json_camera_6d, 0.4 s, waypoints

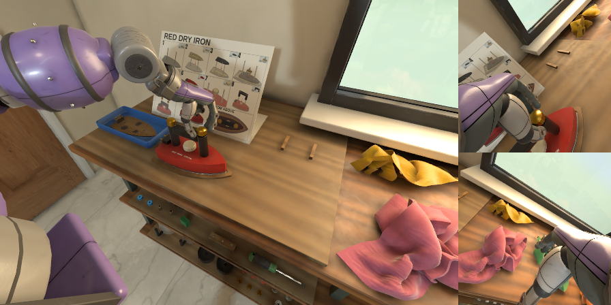R 382 142 200, 0 73 68, 65 -51 55, 96, tips 15 -12 123, 21 106 124, 4 106 125, -13 107 122. L -71 -60 519, 0 73 68, -74 45 -49, 33, tips 15 -23 124, 24 -70 126, 6 -70 125, -10 -40 66. Base. Head 41 43. Camera 458, 0 -73 -68
{"right": {"position": [0.382, 0.142, 0.200], "rotation": [-0.756, -0.446, 0.479, 0.654, -0.515, 0.554], "gripper": 0.096, "thumb": [0.015, -0.012, 0.123], "index": [0.021, 0.106, 0.124], "middle": [0.004, 0.106, 0.125], "ring": [-0.013, 0.107, 0.122]}, "left": {"position": [-0.071, -0.060, 0.519], "rotation": [0.671, 0.505, -0.543, -0.741, 0.454, -0.495], "gripper": 0.033, "thumb": [0.015, -0.023, 0.124], "index": [0.024, -0.070, 0.126], "middle": [0.006, -0.070, 0.125], "ring": [-0.010, -0.040, 0.066]}, "base": [0.000, 0.000, 0.000], "head": [0.713, 0.751]}

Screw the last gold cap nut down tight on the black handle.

{"right": {"position": [0.382, 0.142, 0.200], "rotation": [-0.756, -0.446, 0.479, 0.654, -0.515, 0.554], "gripper": 0.096, "thumb": [0.015, -0.012, 0.123], "index": [0.021, 0.106, 0.124], "middle": [0.004, 0.106, 0.125], "ring": [-0.013, 0.107, 0.122]}, "left": {"position": [-0.070, -0.060, 0.519], "rotation": [0.999, -0.023, 0.023, 0.032, 0.678, -0.734], "gripper": 0.032, "thumb": [0.015, -0.023, 0.124], "index": [0.024, -0.070, 0.125], "middle": [0.006, -0.070, 0.125], "ring": [-0.010, -0.040, 0.065]}, "base": [0.000, 0.000, 0.000], "head": [0.712, 0.751]}
